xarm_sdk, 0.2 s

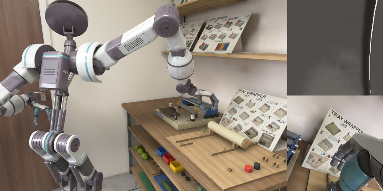R 308 -856 982, 12 -30 -94, 35 -88 33, 40, tips 21 27 154, 33 87 155, 9 87 155. L 154 340 844, -36 -28 -89, -25 95 -19, 93, tips 21 -1 153, 30 -115 154, 6 -115 154. Base. Camera -1045 -809 1397, 93 27 -24, 28 -96 -2
right.set_servo_cartesian([307.5, -856.0, 981.9, 160.8, -0.1, 22.1])
right.set_gripper_position(283)
right.move_thumb(21.3, 27.2, 153.5)
right.move_index(33.4, 87.3, 155.0)
right.move_middle(8.8, 87.2, 154.7)
left.set_servo_cartesian([154.2, 340.5, 844.4, -167.6, -24.6, -170.3])
left.set_gripper_position(664)
left.move_thumb(21.5, -1.3, 153.1)
left.move_index(29.8, -114.8, 154.5)
left.move_middle(6.0, -114.6, 154.4)
base.move(0.0, 0.0, 0.0)

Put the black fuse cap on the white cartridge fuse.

right.set_servo_cartesian([263.4, -894.0, 977.9, 160.8, -0.1, 19.6])
right.set_gripper_position(249)
right.move_thumb(21.3, 29.2, 153.5)
right.move_index(33.4, 86.2, 155.0)
right.move_middle(8.8, 86.2, 154.7)
left.set_servo_cartesian([154.2, 340.3, 844.5, -167.7, -24.6, -170.3])
left.move_thumb(21.7, -1.6, 152.7)
left.move_index(29.8, -114.6, 154.1)
left.move_middle(5.9, -114.8, 154.4)
